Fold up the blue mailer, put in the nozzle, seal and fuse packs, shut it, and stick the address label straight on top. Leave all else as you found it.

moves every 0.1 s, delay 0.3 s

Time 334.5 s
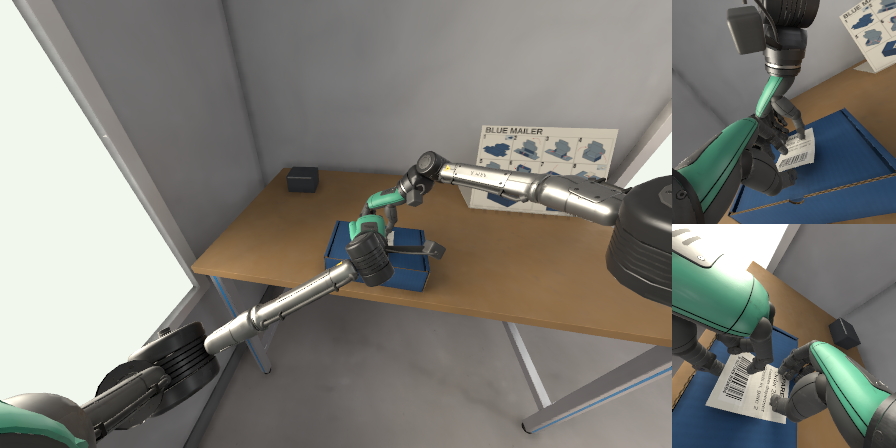C537 R528595373500600501411499546031t515524624i521570625m504569625r487570621l472572609e577533287 L522593354514590542500542409012t515473625i515434625m506456572r490459565l478461558e439591286

Ri500497500 L499502497
L499501498
Rt502503500m500505502
hold
hold
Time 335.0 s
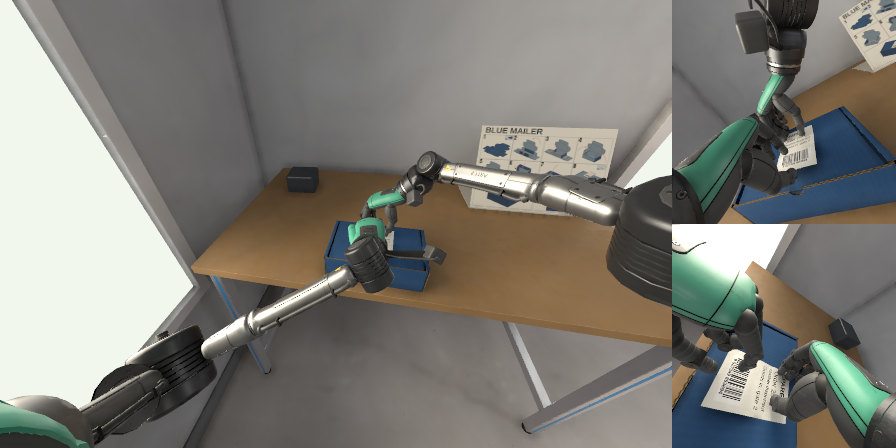C537 R528595373500600501411499546030t515524624i521569625m504569625r487570621l472572609e577533287 L521593352514590542500542409012t515472625i515434625m506456574r490460566l479461560e438592285

Ri500499500
Ri500499500
Rm499505503 L501502504
L501503504
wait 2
L499499502
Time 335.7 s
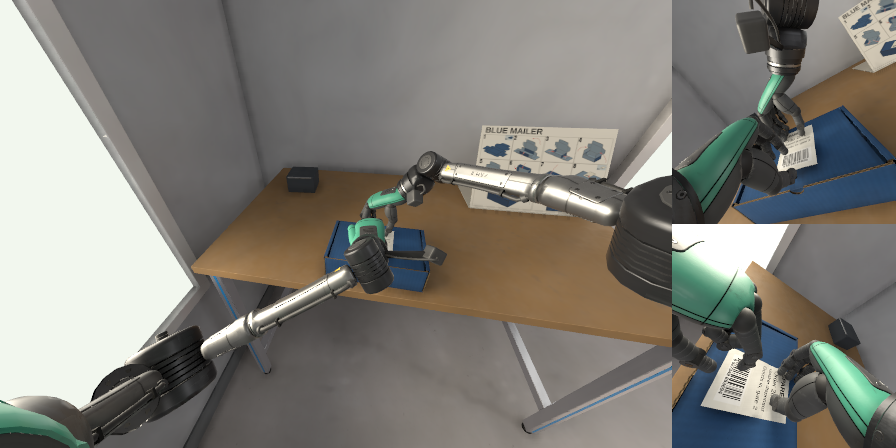C537 R528595373499600501411499546030t515524624i521569626m504569625r487570621l472572609e577533287 L521593352514590542500542409012t515472625i515434625m506456574r490460566l479461560e438592285

Ri500500499 L494488500
R502514500i500501500m500506503 L486475497e492493507
R502509500i500501500 L475469497e484491507
R502503500 L466469499
R501496500 L459469501
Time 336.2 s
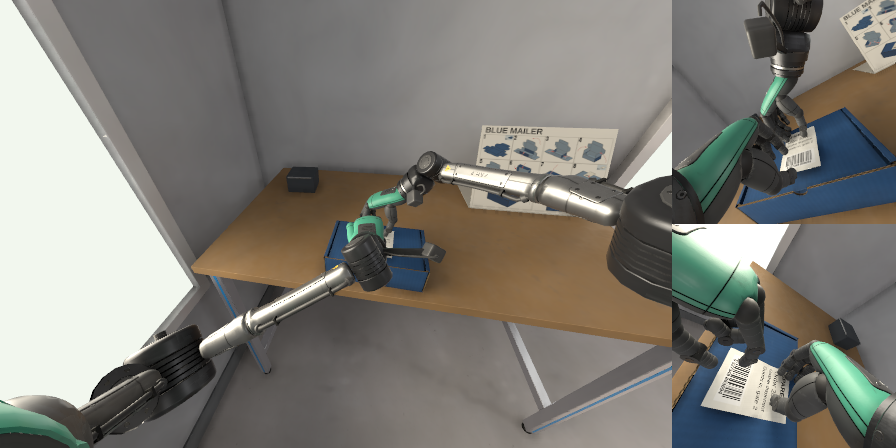C537 R528595373500600501411499546029t515524624i521568625m504569625r487570621l472572609e577533287 L520590351515590542500542409012t515472625i515434625m506456574r490460566l479461560e437592285

R501490498t499499500 L455470501
R499492489m499503500 L451473502
R498497480t498498500m500497498 L449477503e461487492
R497504475m500495497 L449481504500500501500
R497506477 L453483505
